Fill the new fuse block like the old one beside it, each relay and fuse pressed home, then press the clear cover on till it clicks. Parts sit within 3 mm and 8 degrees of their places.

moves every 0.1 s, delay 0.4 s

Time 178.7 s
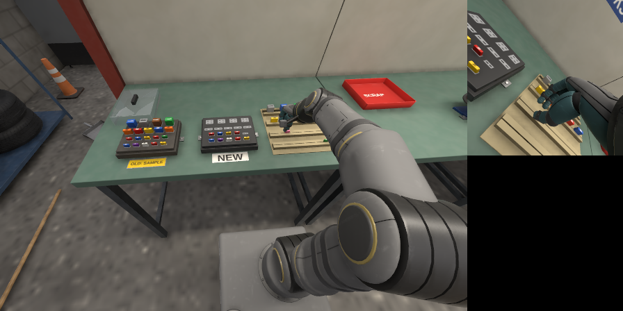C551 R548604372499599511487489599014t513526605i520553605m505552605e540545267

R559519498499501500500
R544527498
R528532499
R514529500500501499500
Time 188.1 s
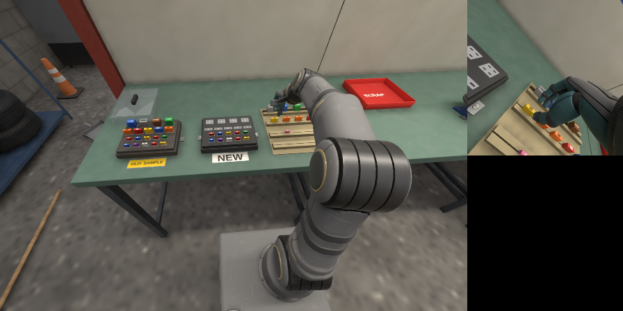C551 R544604396499600510489490599017t512524604i520554605m506555605e538548291

R502513501
R500506500
R500502500
hold
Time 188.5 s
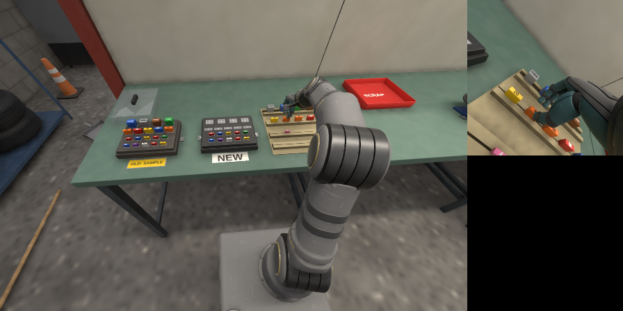C551 R553613400499599510490490599017t512524604i520554605m506555605e540550296

hold
hold
Rt500503500i500497500m500497500
R500500499t500506500i500495500m500495500
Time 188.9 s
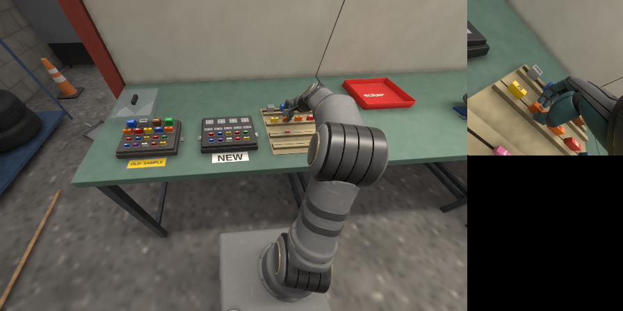C551 R553617401499599511490489599017t512524604i520554605m506555605e540551297

Rm500495500
Rt500505500i500495500m500495500
Rt500505500i500495500m500495500
Rt501500500i500495500m500495500
Rt501505498i500498499m500498499
R501499501t502513495i499495498m499495497
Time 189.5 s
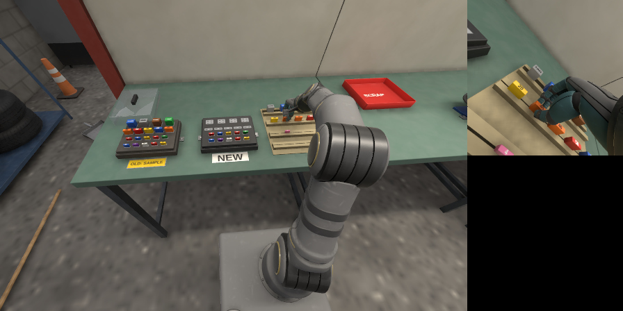C551 R553617400499599511490489599008t512529605i520550605m506550605e540550297

R501493501t502521491i498493496m499493495
R500484500t502521491i498491496m499492495
R496473499m499491496
R489465498t502519492i498490496
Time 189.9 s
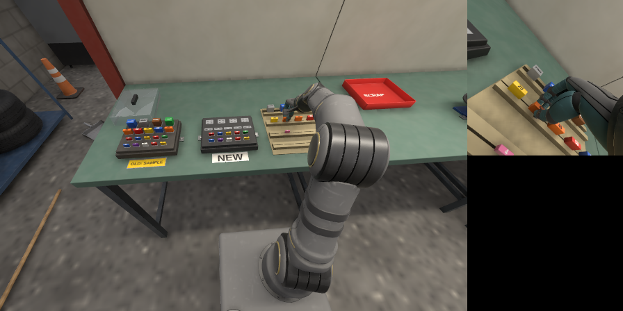C551 R553616400499599511490489599005t513530605i520548606m506548605e540550297

R475463494
R460467491m500491495
R447477488
R440487486
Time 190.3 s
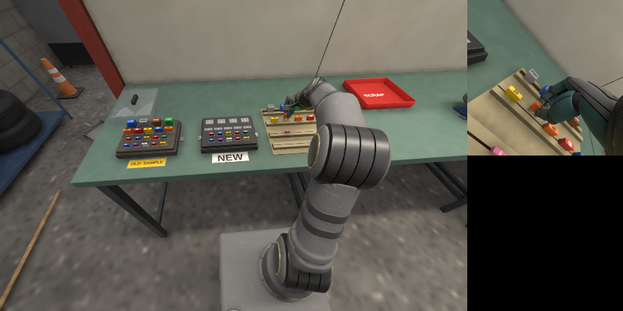C551 R552611400499599511490489599004t513532604i520548605m505548605e540550296

R438494486
R437497485
R436499485
R436500485
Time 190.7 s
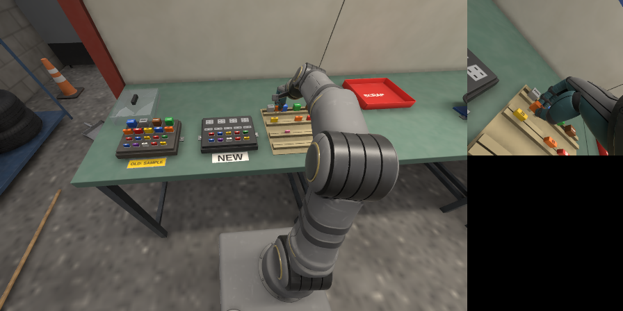C551 R539601397499599511490489599004t513532604i519548605m506548605e537548290

R436500486
R436500486
R437500485
R437500485
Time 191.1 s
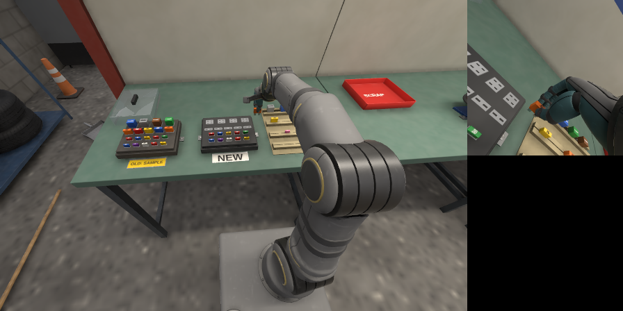C551 R517600391500599511490489599004t513532604i519548605m506548605e534546284

R438501486
R441503487
R451509489
R464515491
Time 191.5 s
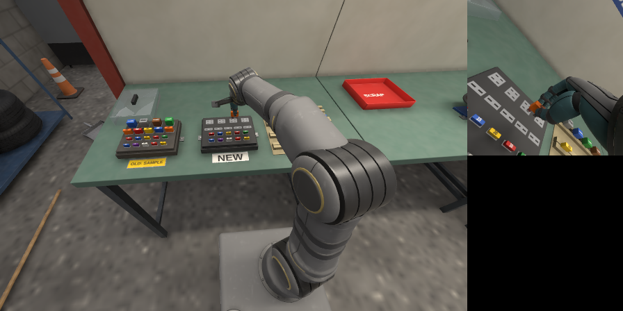C551 R493600385500599511490489599004t513532604i519548605m506548605e530546283

R480517495
R491516498
R498510500
hold
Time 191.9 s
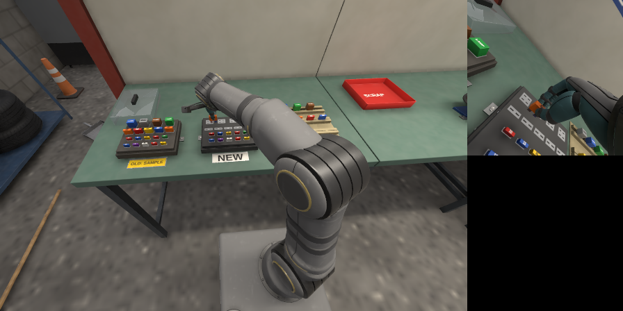C551 R477602381500599511490489599004t513532604i519548605m506548605e526547286

hold
hold
hold
R501501500501501500500
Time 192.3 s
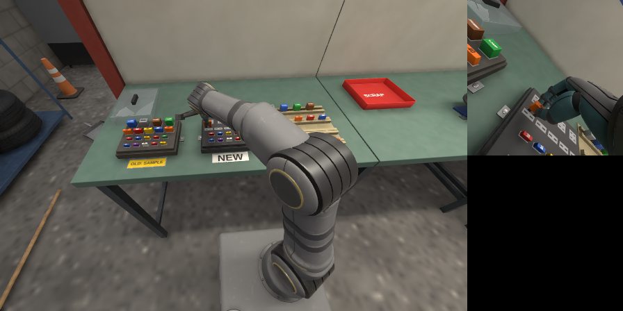C551 R473606380499599511490489599004t513532604i519548605m506548605e524548287

R501503499502502500500
R501507499
R501509500
R501508500
hold
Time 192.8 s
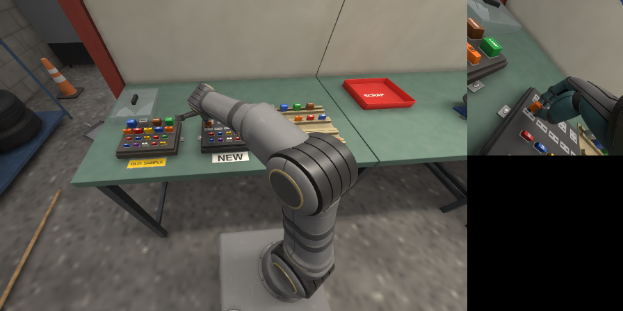C551 R473607380499599511490489599004t513532604i519548605m506548605e524548287

hold
hold
R501504501t504529485i498485493m498485492
R502507500t506539474i496479489m498480488
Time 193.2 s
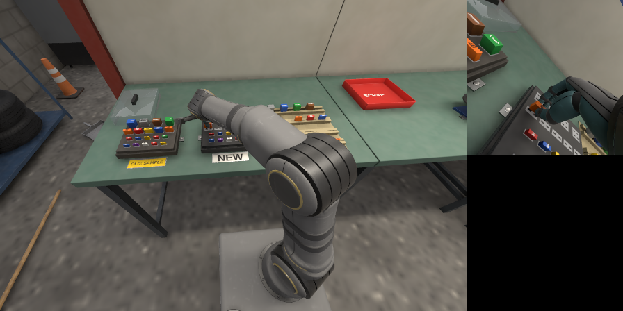C551 R473609380499599513492487599003t512532604i519548605m506548605e524548287

R502511500t507540473m497479487
R502514499
R501516499
R501518499
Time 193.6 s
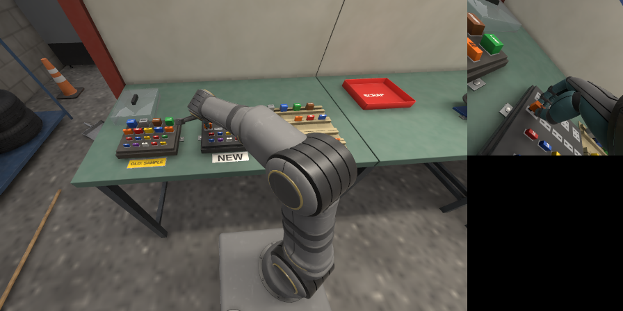C551 R473610380499599513492487599002t513532604i521547605m507547605e524548287

R501518500
hold
hold
hold
